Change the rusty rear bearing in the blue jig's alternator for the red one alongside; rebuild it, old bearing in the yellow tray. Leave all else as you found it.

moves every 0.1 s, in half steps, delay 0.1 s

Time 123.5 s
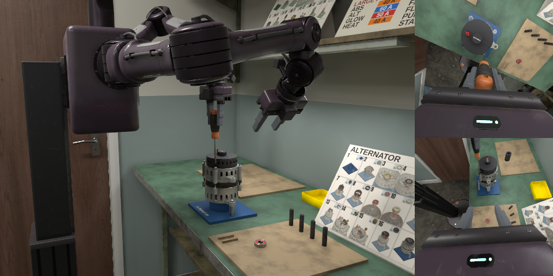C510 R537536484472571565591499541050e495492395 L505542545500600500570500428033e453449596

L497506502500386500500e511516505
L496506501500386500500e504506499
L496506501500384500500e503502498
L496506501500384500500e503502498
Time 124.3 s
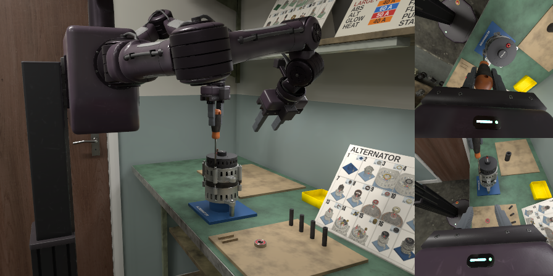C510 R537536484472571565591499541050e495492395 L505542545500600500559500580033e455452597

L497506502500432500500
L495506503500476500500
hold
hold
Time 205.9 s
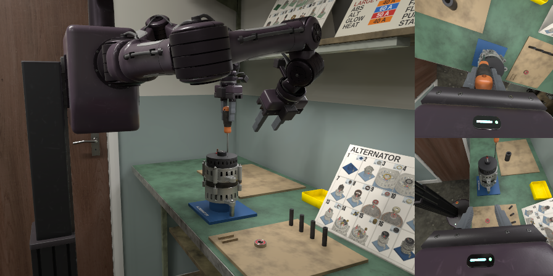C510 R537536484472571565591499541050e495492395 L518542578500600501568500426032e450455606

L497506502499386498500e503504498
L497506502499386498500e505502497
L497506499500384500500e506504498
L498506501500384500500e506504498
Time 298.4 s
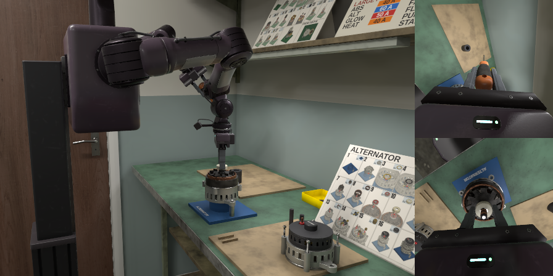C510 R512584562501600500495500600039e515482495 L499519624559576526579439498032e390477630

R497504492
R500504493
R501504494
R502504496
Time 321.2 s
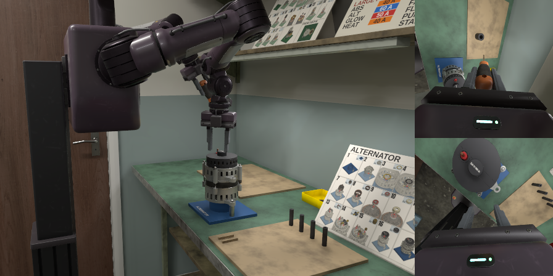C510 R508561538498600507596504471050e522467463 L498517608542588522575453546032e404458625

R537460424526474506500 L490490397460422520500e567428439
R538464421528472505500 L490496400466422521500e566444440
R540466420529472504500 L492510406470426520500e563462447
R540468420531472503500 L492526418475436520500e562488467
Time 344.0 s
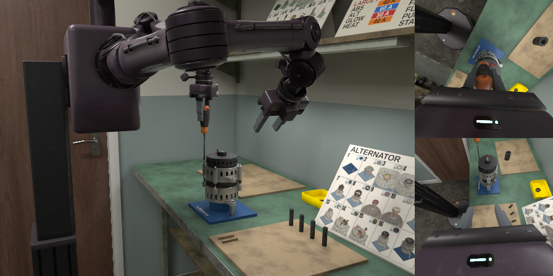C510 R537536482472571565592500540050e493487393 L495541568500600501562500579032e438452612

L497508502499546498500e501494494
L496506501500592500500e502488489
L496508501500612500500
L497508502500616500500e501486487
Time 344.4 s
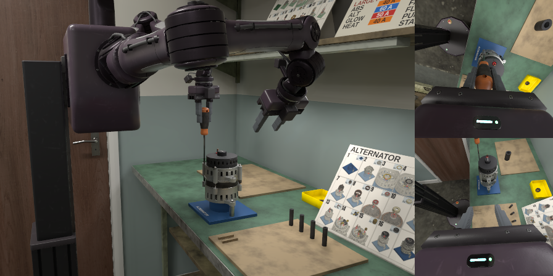C510 R537536482472571565592500540050e493487393 L495543568500600500585500553032e438450611

L497508502500616500500e500482483
L497508502498614501500e501484484
L497508502500614500500e501486484
L496508501500616500500e501486484
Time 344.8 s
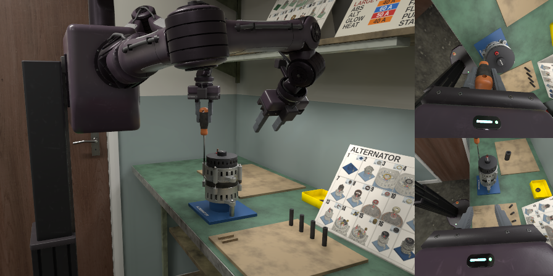C510 R537536482472571565592500540050e493487393 L496543568500600500598500480032e437446608

L496508501500616500500e500484483
L497508502500616500500e504498495
L497508502500616500500e506504498
L497508502500614500500e507506503
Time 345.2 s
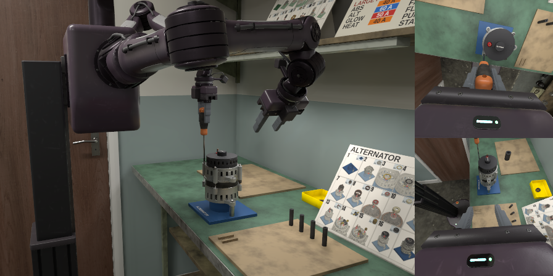C510 R537536482472571565592500540050e493487393 L496543568500600500539500408032e436443605

L497508502500614500500e506504501
L497508502500616500500
L497508502500616500500e506504501
L497508502500616500500
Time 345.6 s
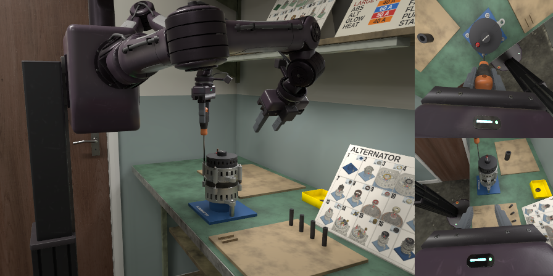C510 R537536482472571565592500540050e493487393 L496543568500600500455500411032e436443605

L497508502500616500500e505506504
L497508502500614500500e504504502
L497508502500614500500e504502502
L498508504500616500500e505504504
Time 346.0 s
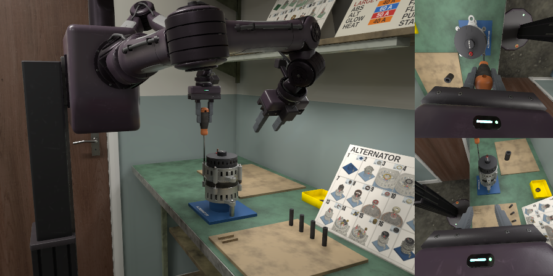C510 R537536482472571565592500540050e493487394 L496543567500600500403500476032e436443605

L497508502500616500500e503498498
L497508502500606500500e501490487
L497508502499568498500e500492490
hold
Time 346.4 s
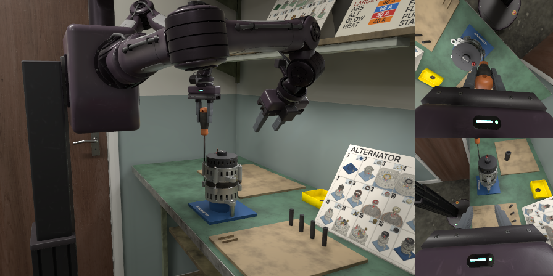C510 R537536482472571565592500540050e493487394 L496543568500600500418500557032e436442604

hold
L497506502500502500500
hold
hold
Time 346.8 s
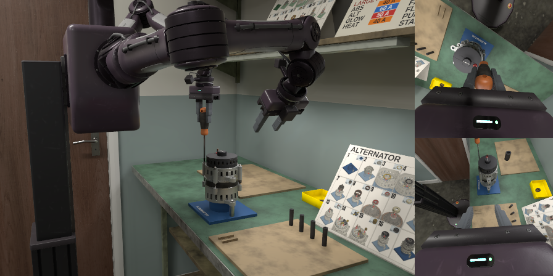C510 R537536482472571565592500540050e493487394 L496543568500600500424500565032e435441603

L497498502500494500500
L497488502499486498500
L497484502500474500500
L496486501502460499500
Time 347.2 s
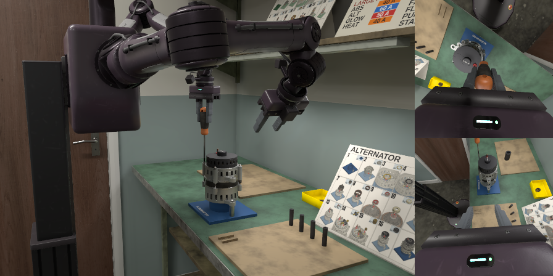C510 R537536482472571565592500540050e493487393 L496542568500600500422500563032e435441604

L494492499500432500500
L496496501500406500500
L498500501500394500500
L499500503499392498500e510516510
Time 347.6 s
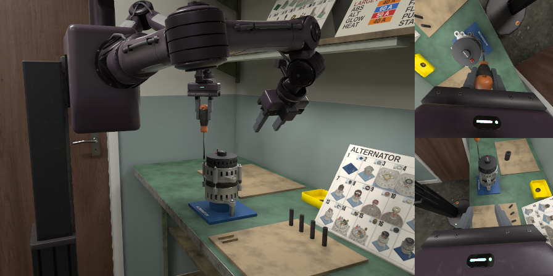C510 R537536482472571565592500540050e493487393 L495540568500600500401500516032e435443606

L497500502499392498500
L496498501500392500500
L494498499500390500500
L496498501500390500500e510518508
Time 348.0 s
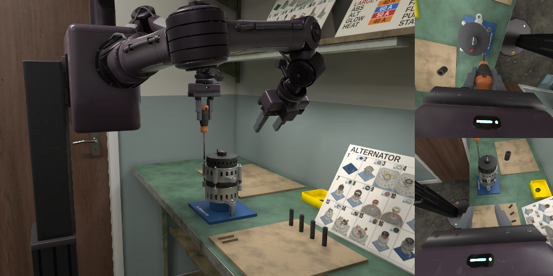C510 R537536482472571565592500540050e493487393 L496540568500600500421500439032e436447609

L496500501500392500500
L497500502500392500500
L497498502500392500500e509512503
L496498501500390500500e504494492
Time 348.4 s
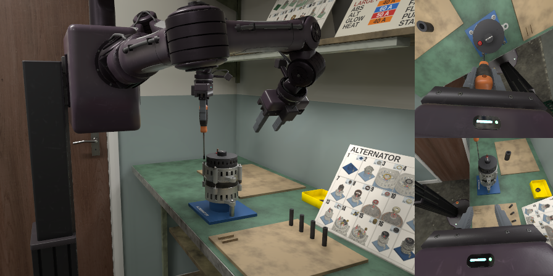C510 R537536482472571565592500540050e493487393 L496540568500600500492500400032e437451612

L497498499502390499500
L496500501502392499500e507506500
L496500501500392500500e501496494
L497498502500390500500e501494494
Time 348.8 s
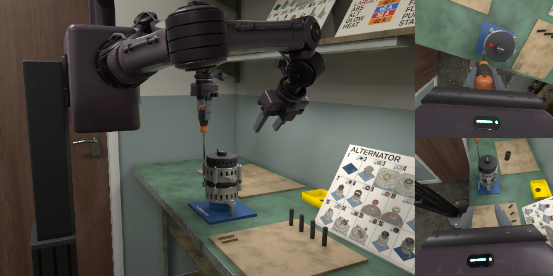C510 R537536482472571565592500540050e493487393 L495540568500600500568500426032e438452612

L497498502500390500500
L496500501500392500500e503498498
L497500499500392500500e501492494
L497496499500390500500
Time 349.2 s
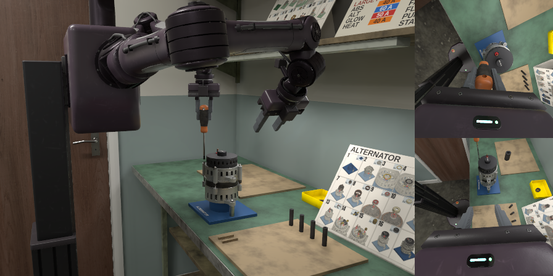C510 R537536482472571565592500540050e493487393 L495540568500600500600500500032e437451611

L496498501500390500500e502500499
L497500502499400498500e499494496
L498498501499438498500
L496498501500478500500
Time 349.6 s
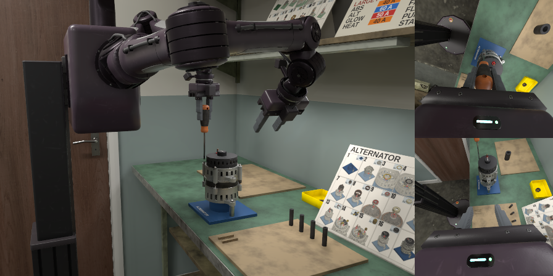C510 R537536482472571565592500540050e493487393 L496540568500600500569500572032e437450611

hold
hold
L496506501500500500500
L494512502
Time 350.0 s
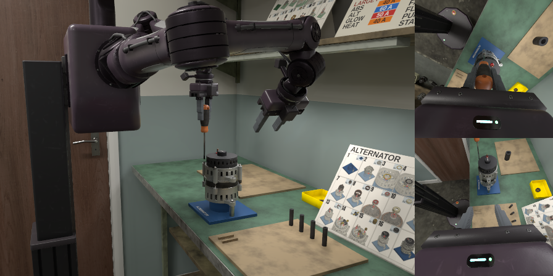C510 R537536482472571565592500540050e493487393 L496540568500600500562500579032e437451611

L495514503
L497512502500508500500
L497508502500548500500
L496506501500590500500e502488489
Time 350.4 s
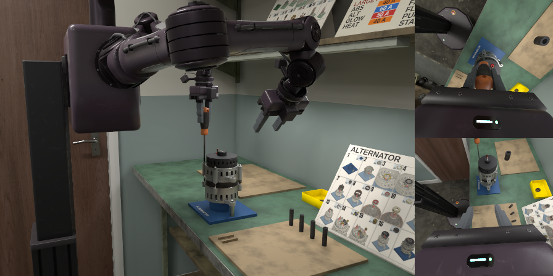C510 R537536482472571565592500540050e493487393 L495543568500600500563500577032e438452612

L497508502500610500500
L497508502500616500500e501484484
L497508502500616500500e500482483
L496508501500616500500e502484482
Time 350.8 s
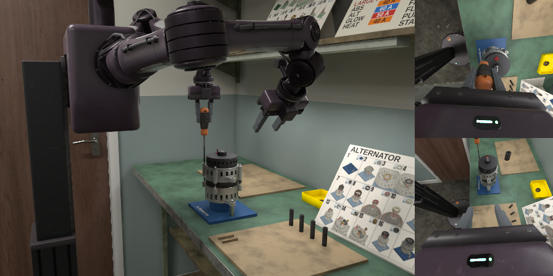C510 R537536482472571565592500540050e493487393 L495543568500600500599500513032e437448610

L496508501500616500500e503484483
L496508501500614500500e503484483
L496508501500614500500
L496508501500616500500e507502495
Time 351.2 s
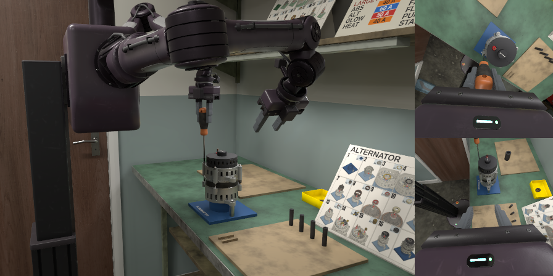C510 R537536482472571565592500540050e493486394 L496543568500600500581500441032e436444606

L497508502500616500500
L497508502498616501500e507506500
L497508502500616500500e507504500
L496508501500614500500e505500497
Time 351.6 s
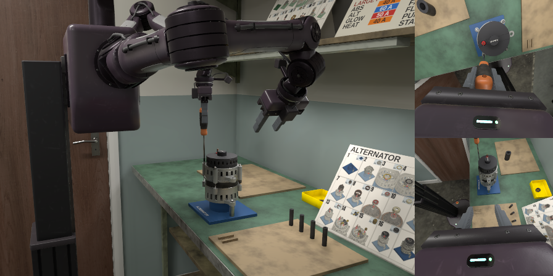C510 R537536482472571565592500540050e493487393 L496543568500600500496500400032e436443605

L497508502500616500500e507504500
L497508502500616500500
L497508502500616500500e507506503
L497508502500616500500
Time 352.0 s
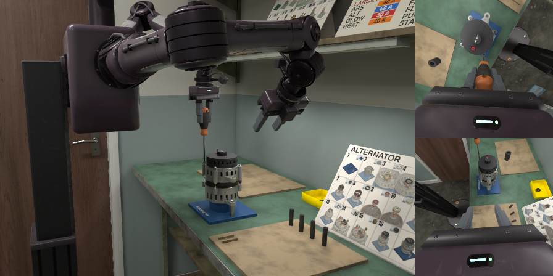C510 R537536482472571565592500540050e493487393 L496543568500600500422500438032e436443605

L497508502500616500500e506506501
L497508502500614500500e506504501
L497508502500614500500
L497508502500608500500
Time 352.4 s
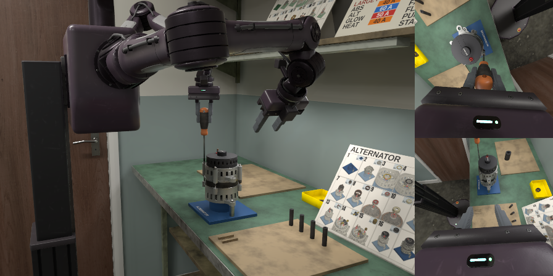C510 R537536482472571565592500540050e493487394 L496543568500600500402500519032e436443605

L497506502500568500500
L497506502500526500500
hold
hold
